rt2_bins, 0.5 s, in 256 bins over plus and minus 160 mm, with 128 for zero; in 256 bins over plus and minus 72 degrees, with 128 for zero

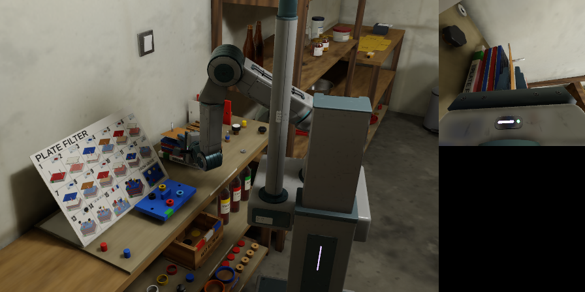R 205 535 119, 71 70 -10, 19 -5 98, 13. Base. Camera -1087 77 833, 85 20 -48, 23 -97 0

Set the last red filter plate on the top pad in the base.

0 103 121 134 129 128 128 225 128 128 128
